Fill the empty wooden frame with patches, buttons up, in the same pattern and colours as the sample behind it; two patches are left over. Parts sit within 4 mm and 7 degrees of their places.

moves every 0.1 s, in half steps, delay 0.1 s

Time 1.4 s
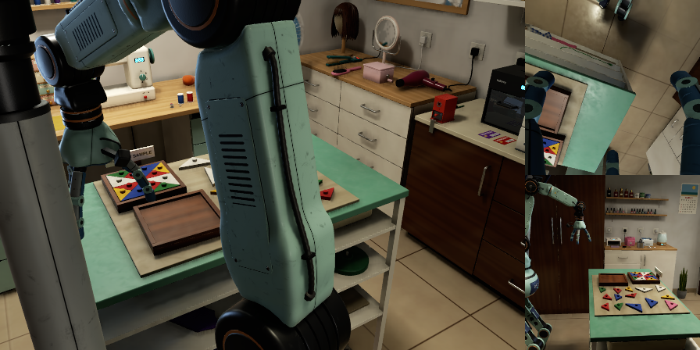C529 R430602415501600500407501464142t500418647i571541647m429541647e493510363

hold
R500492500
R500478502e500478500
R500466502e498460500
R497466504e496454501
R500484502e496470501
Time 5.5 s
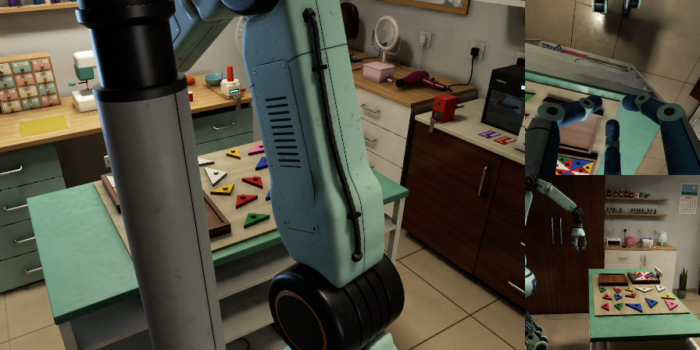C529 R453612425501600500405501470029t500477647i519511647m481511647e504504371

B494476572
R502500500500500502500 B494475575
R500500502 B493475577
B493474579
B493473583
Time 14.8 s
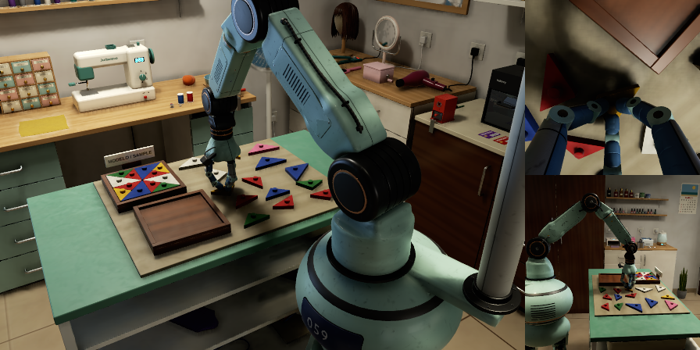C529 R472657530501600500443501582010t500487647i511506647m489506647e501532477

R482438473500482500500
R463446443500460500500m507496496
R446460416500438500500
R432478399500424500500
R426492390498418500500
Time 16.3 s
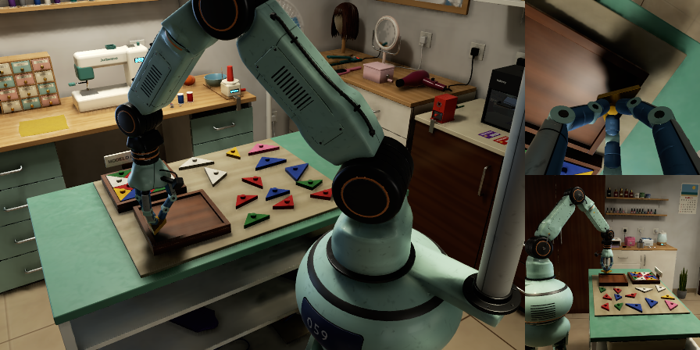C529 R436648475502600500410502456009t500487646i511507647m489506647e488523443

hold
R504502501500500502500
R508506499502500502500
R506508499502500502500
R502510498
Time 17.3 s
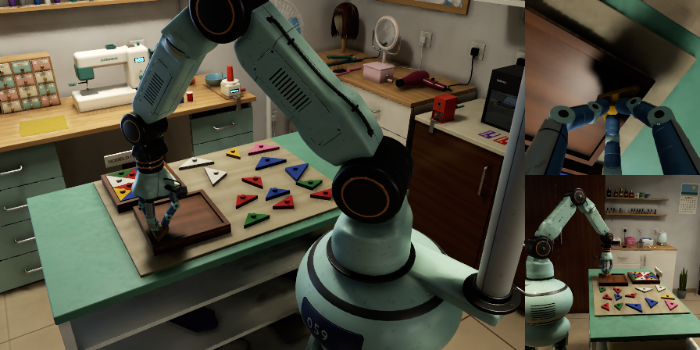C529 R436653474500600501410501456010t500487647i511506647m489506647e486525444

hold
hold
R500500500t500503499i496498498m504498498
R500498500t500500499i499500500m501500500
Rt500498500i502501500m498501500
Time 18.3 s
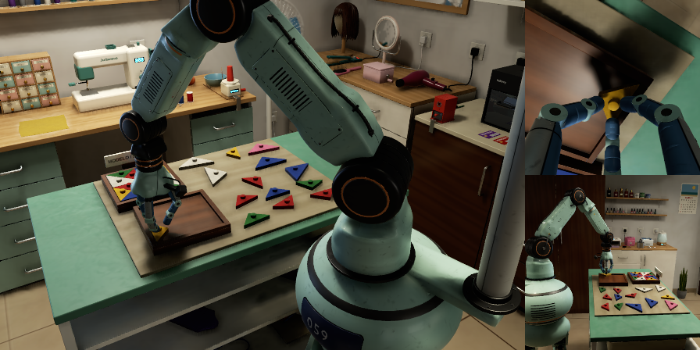C529 R436650475500600501410501456026t500478647i518510646m482510646e487524444

R510484595500522502500
R510492617502528502500
R510498630502530502500
R512500632502532502500
R512500632502532502500
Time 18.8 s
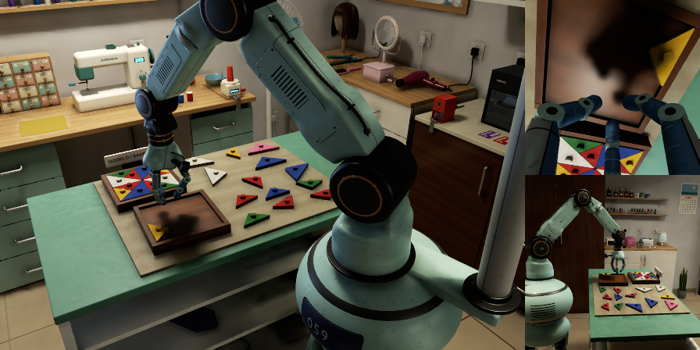C529 R438646501499600501403499476030t500477647i520511647m480512647e490527456

R511500634502532502500
R511500634504532503500
R512500632504532503500
R511500634504532503500
R510500632504530501500
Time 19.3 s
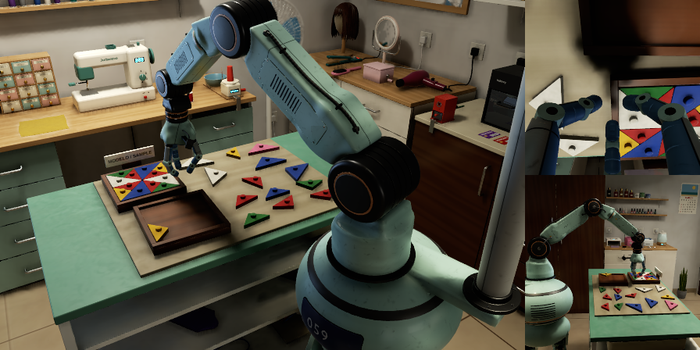C529 R442647540497600503400497509030t500477647i520511647m480512647e491544480

R509502634504530501500
R509508625504530503500
R508518605504526503500
R505524576504518503500
R501524541
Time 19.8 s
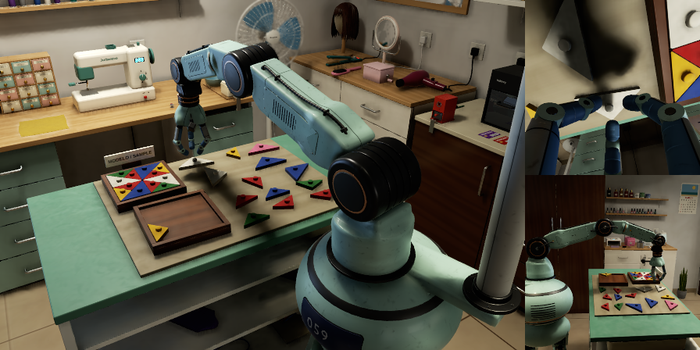C529 R444649572498600505406496535030t500477647i520511647m480512647e494576498

R499520516502504500500
R497510506
R498504502
hold
hold
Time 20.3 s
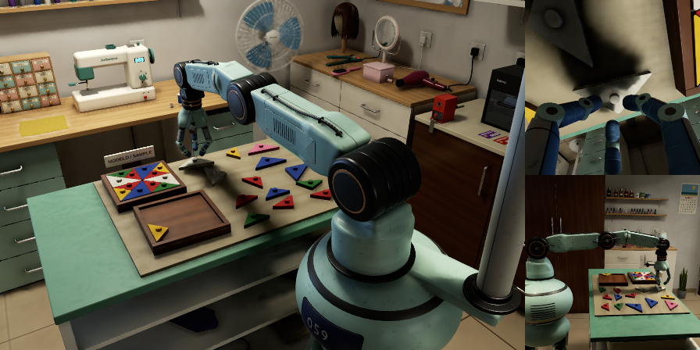C529 R444653576498600506407495538030t500477647i520511647m480512647e494583500

R496516499502498502500t500505500i496498500m504498500
R494532499
R494530499t500505500i496498500m504498500
R498520502t500505500i496498500m504497500
Rt500505500i496498500m504497500
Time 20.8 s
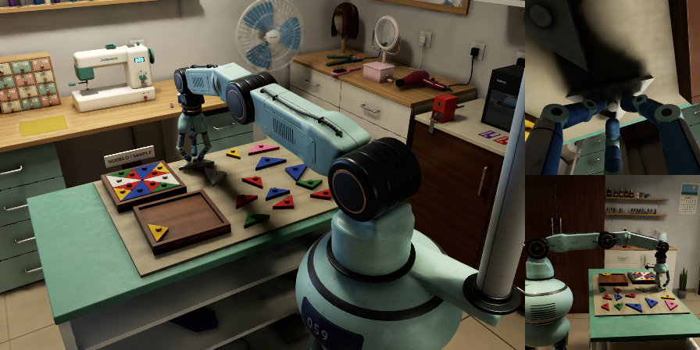C529 R443658575497600507407494537021t500482647i516509647m484510647e494584500

R500502500t500505500i496497500m504497500
Rt500505500i495497500m505498500
R498500500t500505500i495497500m505498500
R498490502t500499500i500500499m505497500
R498476500t500503498i495497497m504497497
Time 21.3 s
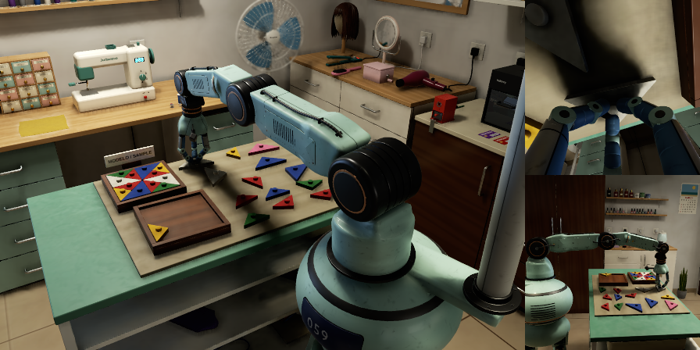C529 R444658575497600507407494537010t500488648i512507648m488507648e494584500

R498456489500492500500t500506496i491495495m507496495
R496440475500480500500t500506497i493496496m505497496
R493442448500456500500t500505498i495497497m504498497
R487454421500434500500
R484472404500420500500m505498497
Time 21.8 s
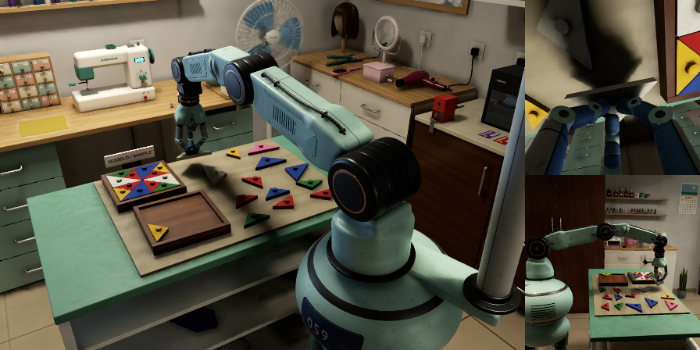C529 R442646568495600506401494514009t500488646i512507646m489506646e493560492

R485488398500416500500i494496497m506497497
R485498396498414500500t500505498i493495497m506496497
R485500398498414500500
R483502398498414498500
R483502398500414498500t500506497
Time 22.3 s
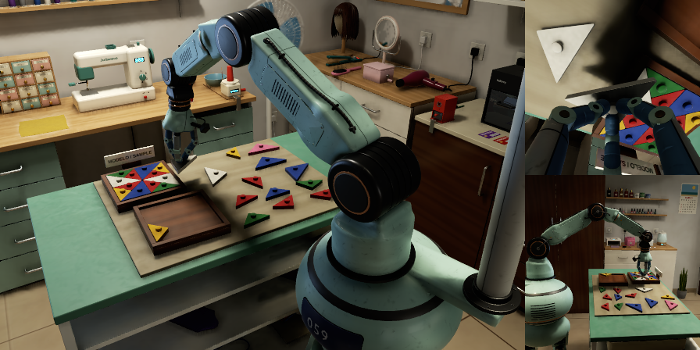C529 R438643543492600501416494446009t500488647i512507647m489506646e492543480

R483500398500412500500
R483500398498412500500
R483500398498414498500
R483502398500414498500
R483502400500416500500
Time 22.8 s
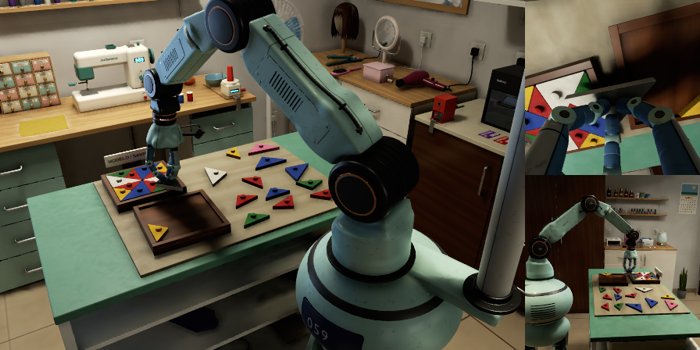C529 R434643515495600495481494402009t500488646i511507647m489506646e489534466

R484506406498422500500
R487512423498434500500
R489518443500452500500
R493518468500472500500
R498514489
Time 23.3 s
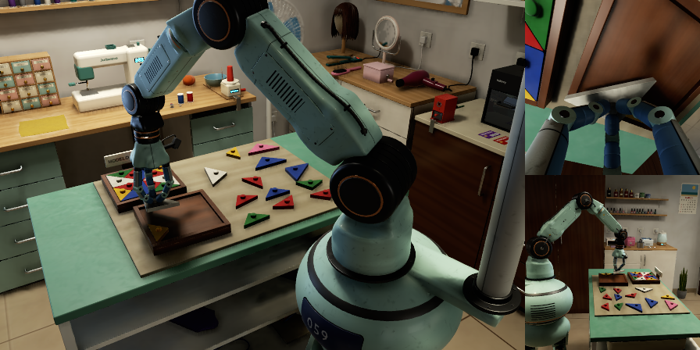C529 R430646491499600493547494412009t500488646i511507647m489506646e485530454

R500508498
hold
hold
hold
R498510500500498498500
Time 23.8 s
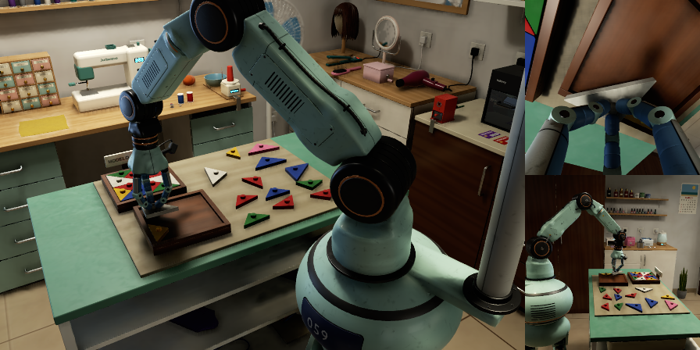C529 R430648491500600493549494413009t500488646i511507647m489506646e485531455

R498520498503496496500
R498524498502496498500
R500520500
R500516500
R498514498
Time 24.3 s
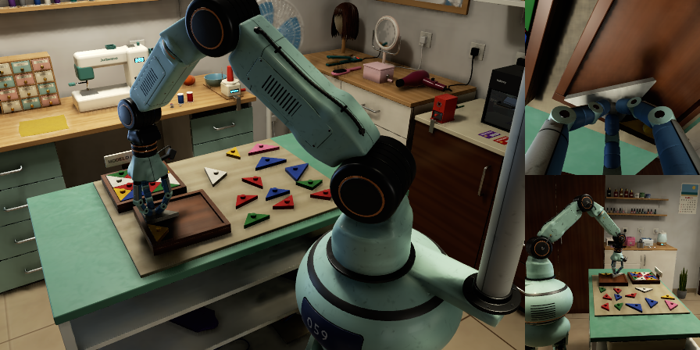C529 R430653490501600494551494414009t500488646i511507647m489506646e483533455

R496508497
R498502500
hold
Ri493494496m506497498
Rt500504498i495496497m505498498
Rt500501499i498499499m502499499
R498500500t500499500i501501500m499500500
Rt500497500i503502500m497501500
R500498500t500495500i504502500m495503500
R500488500t500490500i508505499m491505500
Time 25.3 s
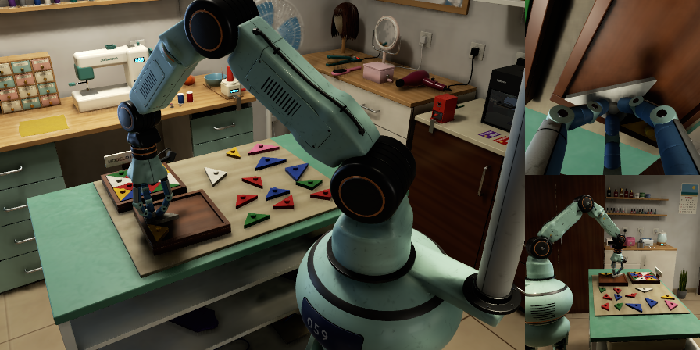C529 R429653490501600494551494414013t500486646i514508647m488507646e482534455

R506474503500502500500i506504499m493504500
R530470513500512500500i504502500
R556472526502524500500
R583482537502534500500
R604490546502542498500
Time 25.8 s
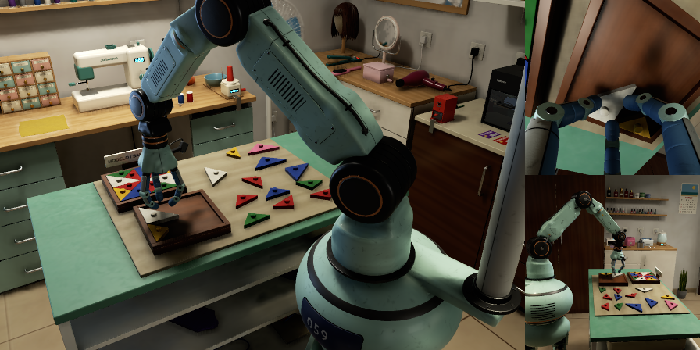C529 R440647495500600495536495407030t500477646i520512647m480511646e490526456

R617496553502546498500
R621500553502548498500
R621500553502548498500
R619500553502548498500
R620500555503550496500
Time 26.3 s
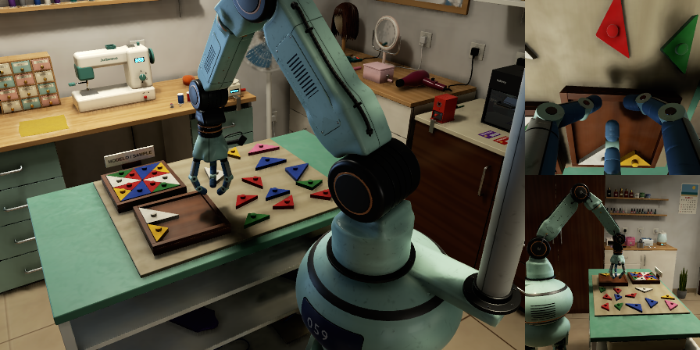C529 R472646509498600497492497400030t500477646i520512647m480511646e505519462

R621502553501548496500
R621502553501548496500
R622500556503550496500
R622500556503550496500
R622500556503548496500
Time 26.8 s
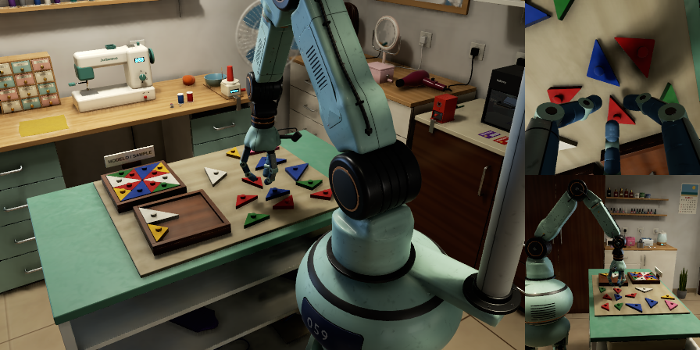C529 R505646524498600499449498414030t500477646i520512647m480511646e520517470

R619504553503548496500
R615508552501546496500
R594518545501538496500
R566526532501526496500
R537526519502514498500
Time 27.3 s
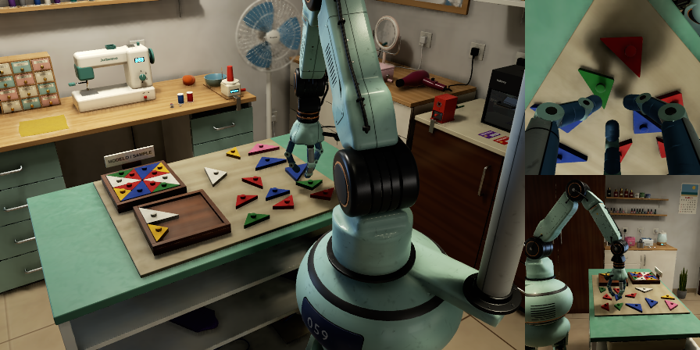C529 R531650536500600500421500438030t500477646i520512647m480511646e533520480

R513522506500506498500
R502512500500502498500
hold
hold
R497516506t500505500i495497500m504498500
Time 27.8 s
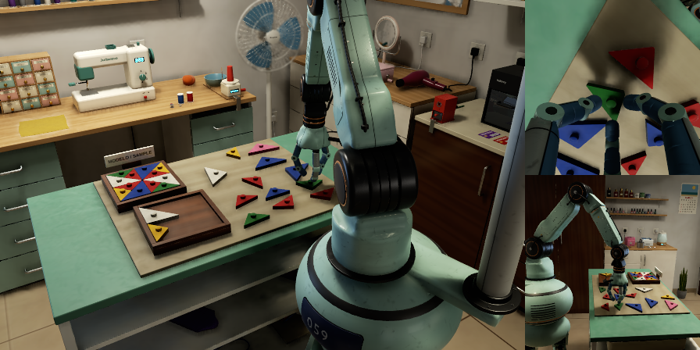C529 R533653536501600500419501441030t500477646i520512647m480511646e534522482

R494530509
R497528508t500505500i495497500m504498500
R500516502t500505500i495497500m504498500
R500508498t500505500i495497500m504498500
Rt500505500i495497500m504498500
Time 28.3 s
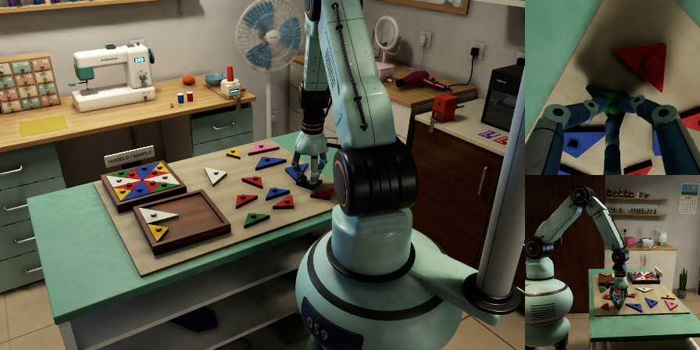C529 R533658537501600500419501441016t500485647i514508647m485508647e533525486

Rt500505500i495497500m504498500
R500500502t500503500i500501500m504498500
R500490502t500499500m505497500
R498474500t500504498i494497497m504497498
R487452494500498502500t500506497i491494495m506496496
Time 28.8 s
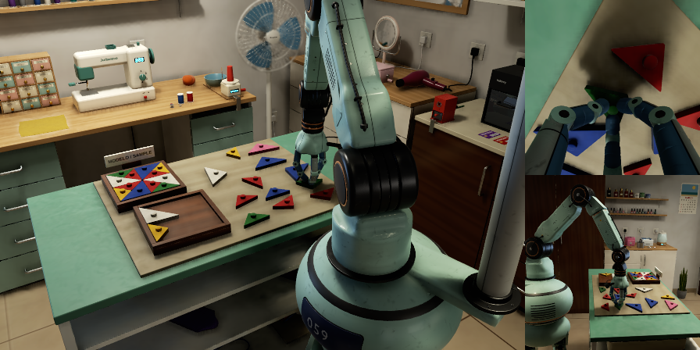C529 R532656538501600500419501441012t500486647i513507647m489507648e533525485

R469440489t500505498i493495497m504498497
R437446479500494500500m504498497
R406460468500490500500
R383476460500488500500
R376492456500488500500t500505498m505497497
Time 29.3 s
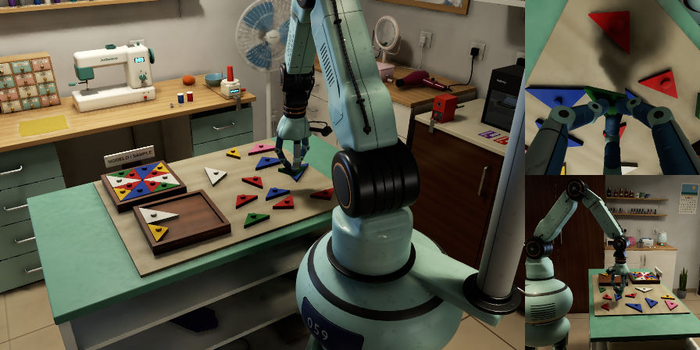C529 R513643531501600501424501435010t500487647i511506647m488507646e525517472

R374500456498488502500t500506497i493495496m506497497
R372500456498488502500m507497497
R372500456500488502500
R372500456500488502500i493494496
R372502456498488502500
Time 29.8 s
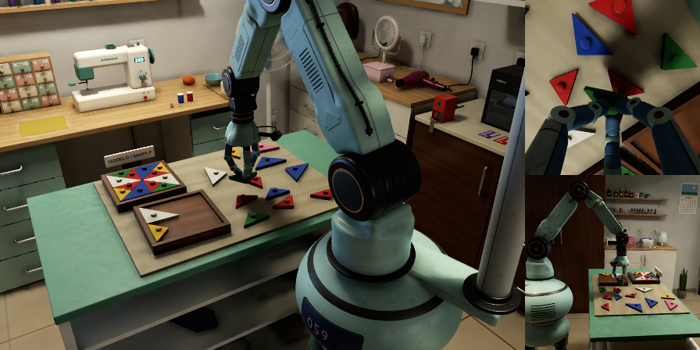C529 R479643519501600501431501427009t500488647i511506647m489507646e509519464

R373502458498488502500
R371500457500488502500
R372500456500488502500
R376502456500488502500
R383506460500488502500
